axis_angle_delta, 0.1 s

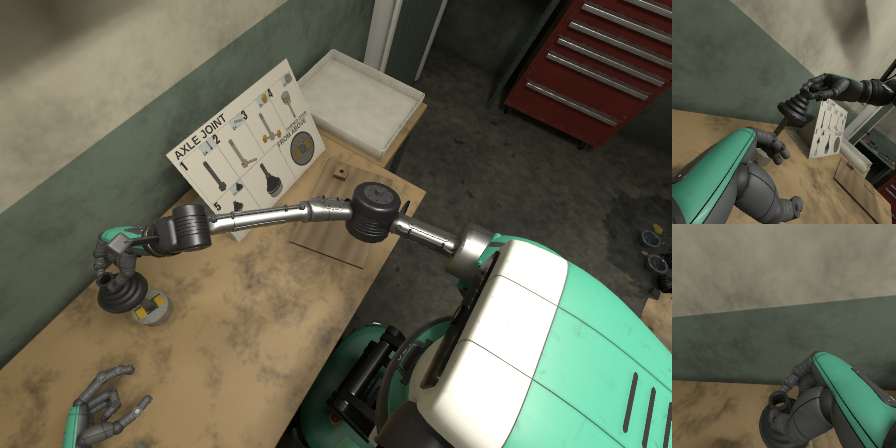R 627 247 247, 2 71 -70, 100 -2 0, 11, tips 16 27 124, 15 63 125, 6 45 62, -10 43 56, -22 42 51. L 474 350 147, -14 -95 -29, -99 16 -6, 50, tips 15 -14 124, 23 -80 125, 7 -79 126, -10 -40 66, -21 -39 59. Base. Camera 225 170 867, 23 -41 -88, -77 -63 9

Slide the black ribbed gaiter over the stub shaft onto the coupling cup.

right position: 0.0 -0.1 -2.7; rotation: -0.28 0.96 0.02 0.1; gripper: 0.0; thumb: 0.2 2.0 -0.6; index: 0.3 -1.9 -0.7; middle: 0.0 0.0 0.0; ring: 0.0 0.0 0.0; little: 0.0 0.0 0.0
left position: 0.0 0.0 0.0; gripper: 5.0; thumb: 0.0 0.0 0.0; middle: 0.0 0.0 0.0; little: 0.0 0.0 0.0
base: 0.0 0.0 0.0
